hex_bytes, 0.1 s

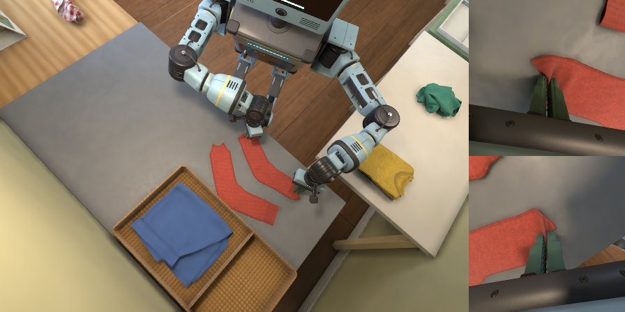R 205 1027 475, 2 100 -5, -24 6 97, 4. L 401 1026 245, -9 99 -12, -93 -4 37, 4. Base. Camera 1041, 13 93 34, 99 -14 0

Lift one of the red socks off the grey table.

8037FA7E0800800800F0A7FF8087E2800800800F1B800800800
